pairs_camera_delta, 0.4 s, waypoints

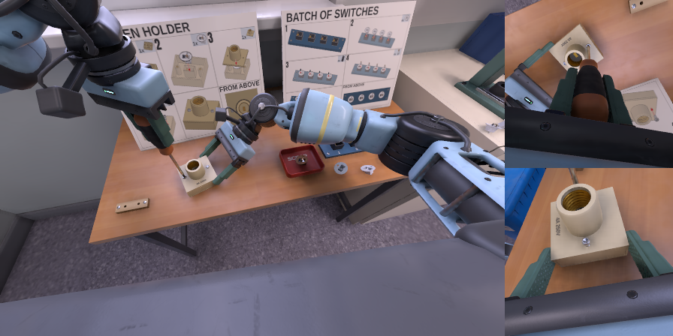R -114 -2 474, -71 66 25, -51 -72 47, 86. L -178 -60 325, 0 55 83, -94 -28 19, 29. Camera 424, 0 -54 -84

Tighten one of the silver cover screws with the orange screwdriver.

R: position x=+0 y=+0 z=+0 rotation rx=+0.0 ry=+0.0 rz=-0.1 grip=-9 | L: position x=-1 y=-3 z=-6 rotation rx=+0.6 ry=-19.5 rz=-29.9 grip=-28
